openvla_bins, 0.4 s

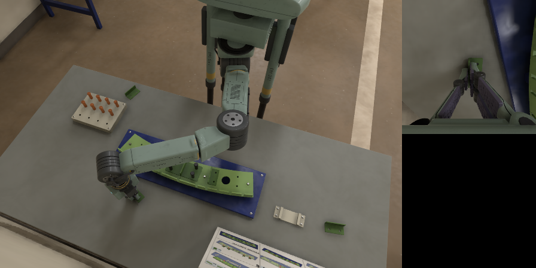R -240 212 970, 3 50 87, 68 -64 35, 2. Base. Camera 1823, -3 -50 -87

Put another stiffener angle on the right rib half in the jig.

128 123 121 128 128 128 0 128 128 128
